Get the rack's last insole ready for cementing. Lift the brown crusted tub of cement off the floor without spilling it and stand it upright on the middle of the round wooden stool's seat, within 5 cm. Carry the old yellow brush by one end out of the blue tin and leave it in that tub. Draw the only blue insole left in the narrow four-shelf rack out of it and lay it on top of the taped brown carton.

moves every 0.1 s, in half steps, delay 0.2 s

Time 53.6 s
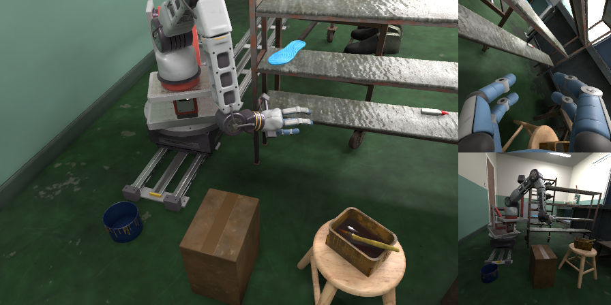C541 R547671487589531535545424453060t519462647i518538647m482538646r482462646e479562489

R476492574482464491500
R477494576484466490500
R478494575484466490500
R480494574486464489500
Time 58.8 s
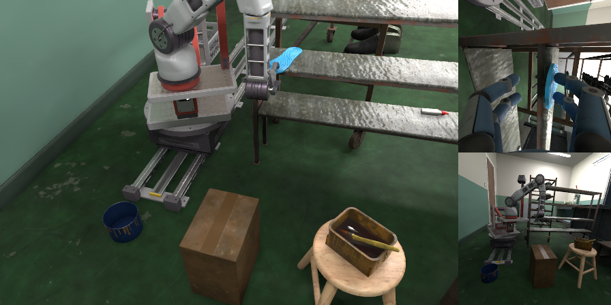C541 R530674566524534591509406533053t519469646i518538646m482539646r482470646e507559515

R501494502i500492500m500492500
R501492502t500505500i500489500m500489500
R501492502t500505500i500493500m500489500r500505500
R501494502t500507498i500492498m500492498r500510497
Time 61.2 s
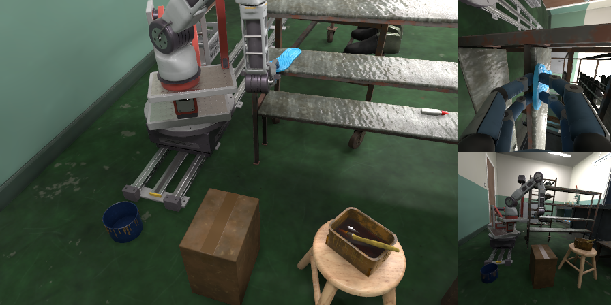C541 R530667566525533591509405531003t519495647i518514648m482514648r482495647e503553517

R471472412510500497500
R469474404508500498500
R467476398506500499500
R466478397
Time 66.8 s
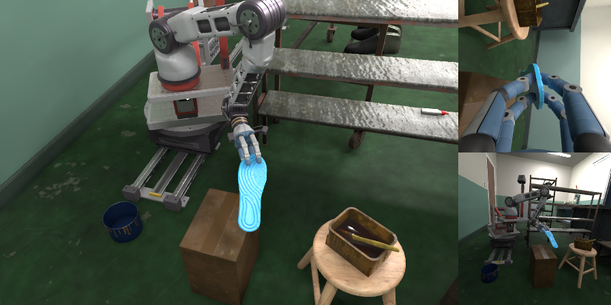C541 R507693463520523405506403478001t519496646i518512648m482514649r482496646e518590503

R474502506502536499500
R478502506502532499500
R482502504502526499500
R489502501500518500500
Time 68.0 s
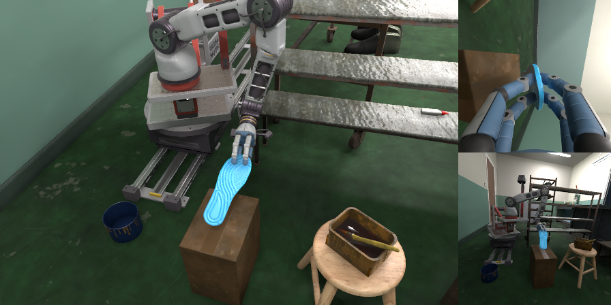C541 R498694464482524405496403476000t519496646i518512648m482514649r482496646e525587514

R503550507504500498500
R504566509505500497500
R505576511506500499500
R505578511506500499500
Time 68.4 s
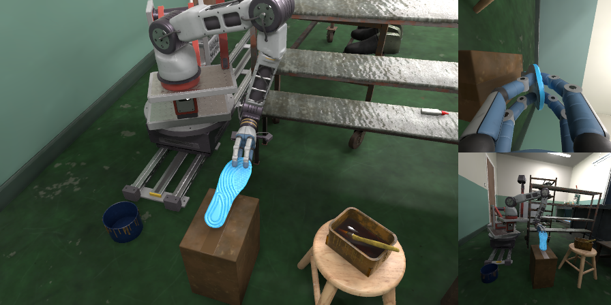C541 R498699465482525405496403475000t519496646i518512648m482514649r482496646e526592514

R505576511506500499500
R504574509505500497500
R503566507
R502556504
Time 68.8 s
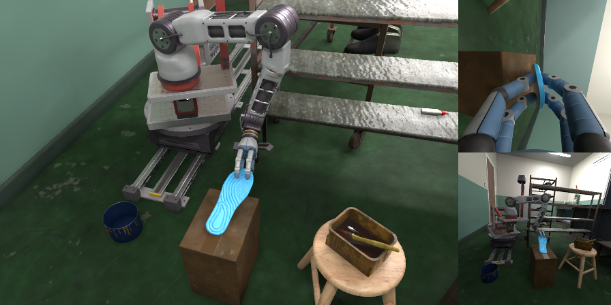C541 R499715467482529406495404471000t519496646i518512648m482514649r482496646e530606514

R501544502
R500534500i500464478m500462477r500531480
R500520500t499513492i500473485m500471484r500521487
R500508500t499497498i500492495m500491494r500500497
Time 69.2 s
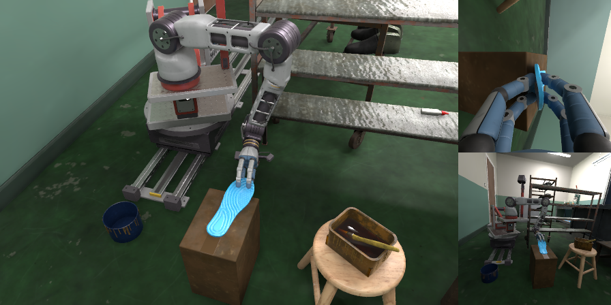C541 R500726468482530406494405470000t519496646i518512648m482514649r482496646e532617514

Rt499485500i500507498m500505498r500485500
Rt500485500i500510499m500508498r500484500
Rt500487501i500512501m500509500r500485501
Rt500495501i500506501m500505501r500493501
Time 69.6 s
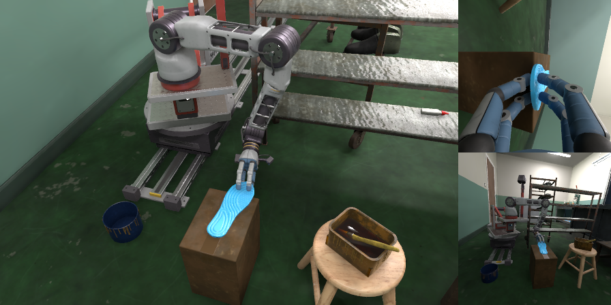C541 R500729468483530406494405470007t518489646i518512646m482514647r482490646e532619514

Rt500500501r500499500
Rt500502500i500499500r500501500
hold
hold
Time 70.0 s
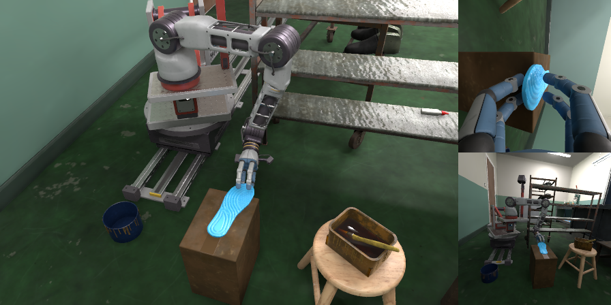C541 R500729468483531406494405470028t518478647i518522647m482522647r482478647e532619514

R511500513
R522500527
R535500541
R536496543
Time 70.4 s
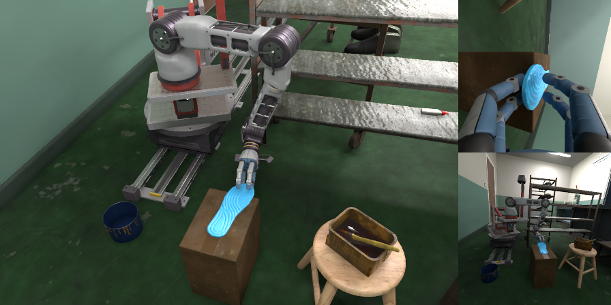C541 R500729468483531406494405470026t518479647i518521647m482521647r482479647e533619515

R527480529
R509468509
R490472485
R479486470
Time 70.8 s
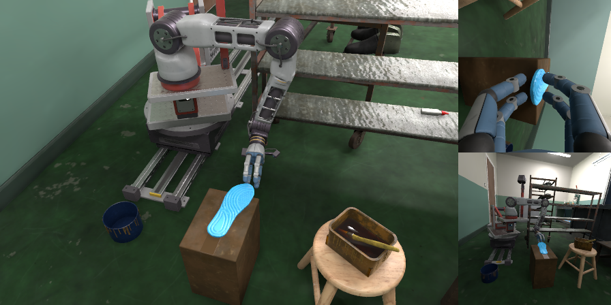C541 R507728476483530406494405470026t518479647i518521647m482521647r482479647e538617526

R473498462
R475500461
R475500463
R478498468
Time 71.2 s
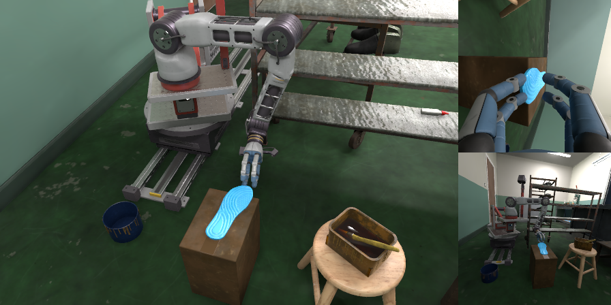C541 R504724471483531406494405470026t518479647i518521647m482521647r482479647e535614520

R482496476
R488490484
R495480489
R497472493503500501500t500499500i500501500m500501500r500499500
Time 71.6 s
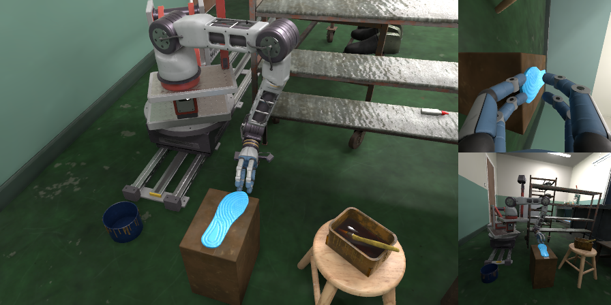C541 R499724465483531406494405470026t518479647i518521647m482521647r482479647e530614511

R500464500506500499500t500496500i500504500m500503500r500497500
R505456506511500499500t500499500i500501500m500501500r500499500
R511436513518500496500t500496500i500504500m500504500r500496500
R514418515524500495500t500499500i500501500m500501500r500499500
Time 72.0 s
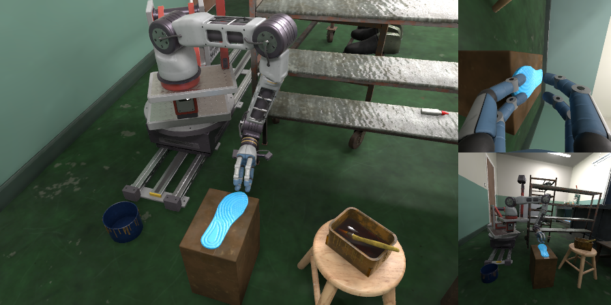C541 R498719463483532407494405468028t518478647i518522647m482522647r482478647e528607509

R515406517529500495500t500496500i500505500m500504500r500496500
R515410517529500495500t500499500i500501500m500501500r500499500
R511424514524500495500t500496500i500504500m500504500r500496500
R508446512516500497500t500494500i500506500m500506500r500493500
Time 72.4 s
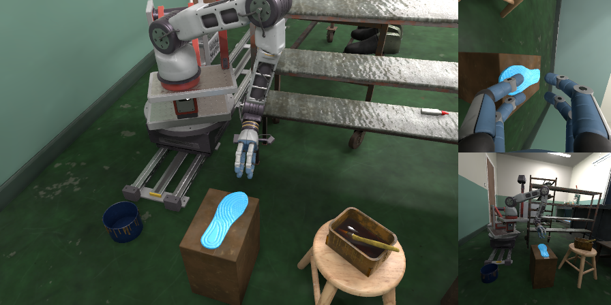C541 R501704466484546413492411454034t518475647i518525647m482525647r482475647e522582514

R505472506508502498500t500491500i500510500m500510500r500490500
R503490501t500489500i500511500m500511500r500489500
Rt500489500i500512500m500512500r500489500
Rr500492500
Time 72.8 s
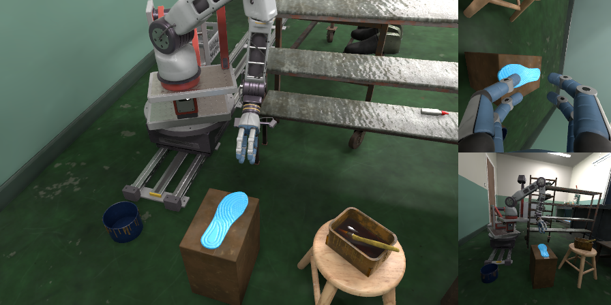C541 R502693469485557419490418444047t518468647i518531647m482531647r482469647e513563519

Rm500505499r500495500
hold
hold
hold
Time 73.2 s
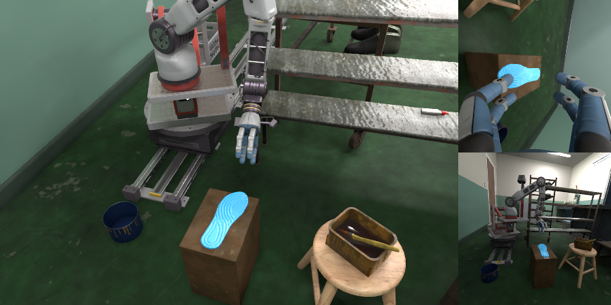C541 R502693469485557419489418444069t518458647i518542647m482542647r482458647e513563519

hold
hold
hold
hold
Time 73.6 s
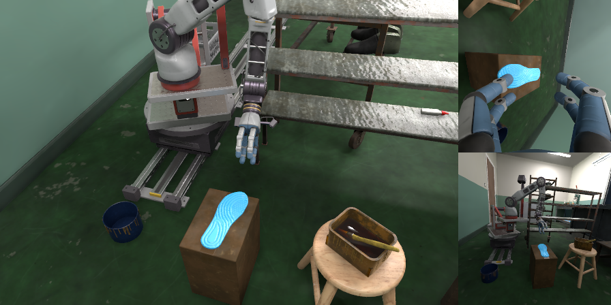C541 R502693469485557419489418444070t518457647i518543647m482543646r482457647e513563519

hold
hold
hold
hold
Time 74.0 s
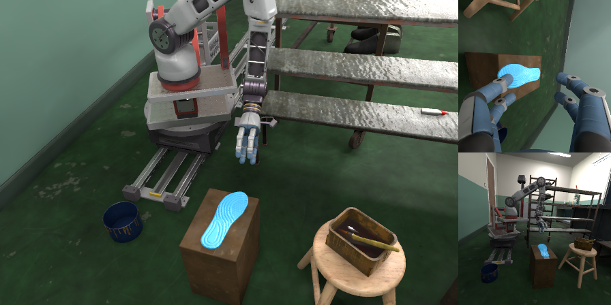C541 R502693469485557419489418444070t518457647i518543647m482543646r482457647e513563519

hold
hold
hold
hold
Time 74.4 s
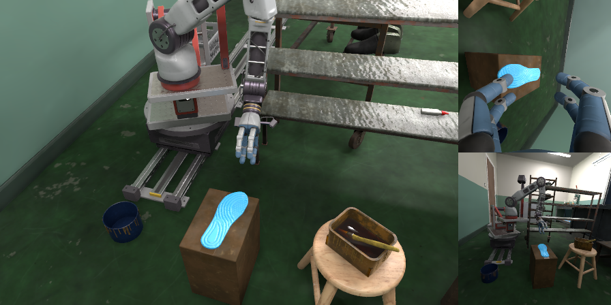C541 R502693469485557419489418444070t518457647i518543647m482543646r482457647e513563519

done
